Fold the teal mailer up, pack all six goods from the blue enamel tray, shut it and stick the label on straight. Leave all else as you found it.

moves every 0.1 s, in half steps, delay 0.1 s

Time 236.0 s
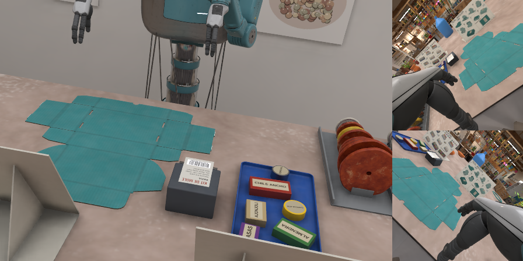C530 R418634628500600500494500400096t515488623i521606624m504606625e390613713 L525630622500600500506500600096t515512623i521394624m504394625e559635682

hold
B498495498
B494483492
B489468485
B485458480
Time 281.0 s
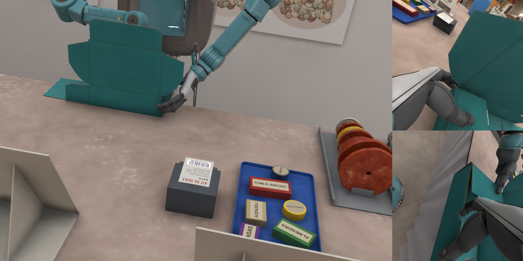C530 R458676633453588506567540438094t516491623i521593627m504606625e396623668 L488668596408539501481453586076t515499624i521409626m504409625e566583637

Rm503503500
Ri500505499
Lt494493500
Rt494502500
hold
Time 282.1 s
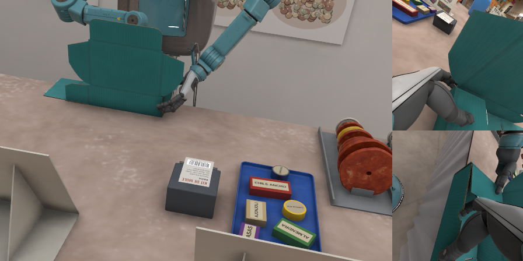C530 R458676633453588506567540438094t515491623i521593626m503606625e396623668 L488668596408539501481453586074t515498624i521409626m504409625e566583637

L505506497e539536517
Ri499504500m504503501 Le535536516
Le531534517
Le527532516
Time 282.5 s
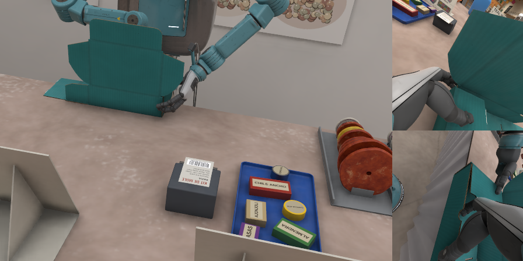C530 R458676633453588506567540438094t515491623i520593627m503606625e396623668 L488668596408539501481452586074t514497624i521409626m504409625e573589640

Rm505504500 Le524530517
Rt496502500i500505499m505504500
Lt497494501
Ri501506498
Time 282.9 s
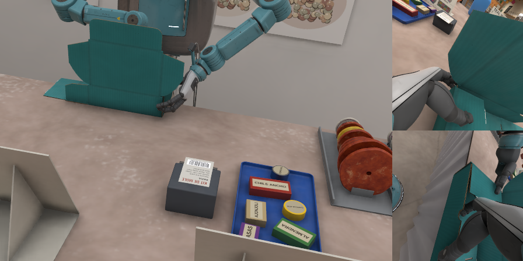C530 R458676633453588506567540438094t515491623i520593627m504606626e395623668 L488668597408539501481452586072t513496624i521409626m504409625e577594642

Lt498496500
Ri501506499
Ri501505499 Lt499496500
Lt499497500
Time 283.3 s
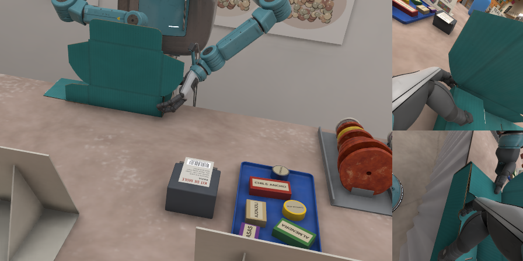C530 R458676633453588506567540437095t516491623i520595626m504606626e395623668 L488668597408539501481453586072t513496625i521409626m504409625e577594642

hold
Ri501504499 Lt499497500
Rm504504499 Lt500497500
Ri501503500
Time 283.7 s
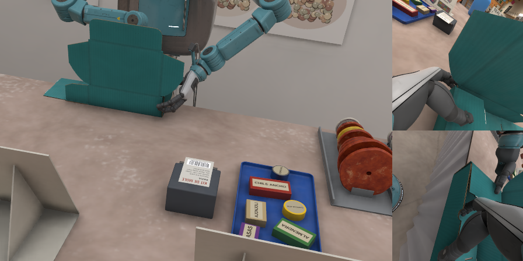C530 R458676633453588506567540437095t516491623i521595626m504606626e395623668 L488668596408539501481453586073t514497625i521409626m504409625e577594642

hold
Ri501502500 Lt499497500
Ri501502500
Rm503504500
Lt499497500
Ri502502500
Rm502504500
Ri502503499 Lt499497500
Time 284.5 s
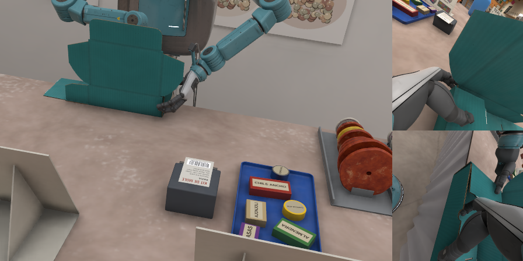C530 R458676633454588506567540438095t516491623i520594627m505606625e395623668 L488668596408539501481453586074t515497624i521409626m504409625e577594642

Rt495503500
Ri502504499
Ri502502500m501504500 Lt499497500
Ri502501500
Ri502502500m501504500
hold
Ri503502500
Ri503503499m500505500
Lt498497501
Ri503503500
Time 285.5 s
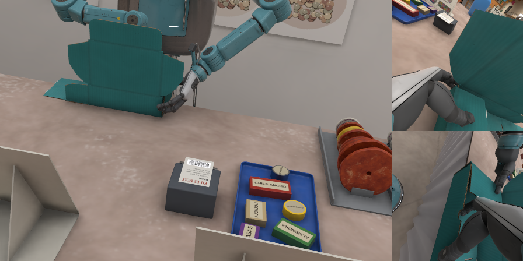C530 R458676633454588506567540438094t516491622i520595626m505606625e395623668 L488668596408539501481453586074t516498624i521409626m504409625e577594642

Ri503504500
Ri503503500 Lt498497500
hold
Ri503504499m500505500
Ri503505499
hold
Rm499505499
Lt497497500
Ri504506498
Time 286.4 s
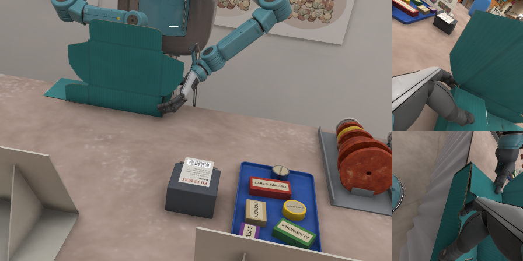C530 R458676633454588506568540438095t515491622i520595627m504606625e395623668 L488668596408539501481453586074t516498625i521409626m504409625e577594642

hold
Ri504505499
Rm499504500
hold
Ri504504499
hold
Ri504504500
Ri504503500 Lt497497499
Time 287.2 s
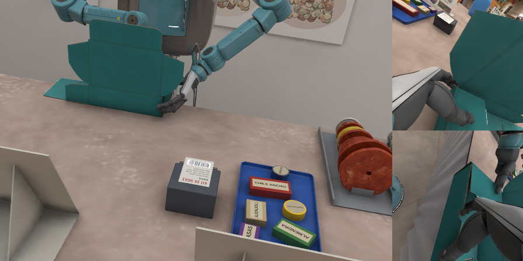C530 R458676633454588506568540438095t515491622i520595626m504606625e395623668 L488668596408539501481453586074t515498625i521409626m504409625e577594642

Ri504502500
Ri504502500
hold
Lt498497500
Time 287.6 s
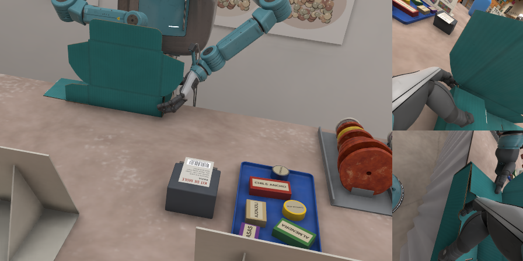C530 R458676633454588506568540438094t515491622i520595627m504606625e395623668 L488668596408539501481453586074t515498624i521409626m504409625e577594642

hold
Rt496502500i504503499 Lt498497501
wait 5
Ri504502500
hold
hold
Ri504501501
hold
Ri504500500
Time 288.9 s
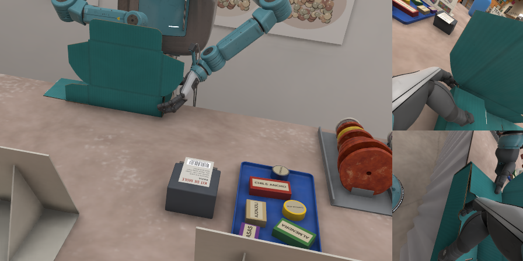C530 R458676633454588506568540438095t516491622i521594627m504607625e395623668 L488668596408539501481453586074t515498625i521409626m504409625e577594642

Ri504502499
Ri505503499m500503500 Lt498498500
Ri504503500
Ri504504500
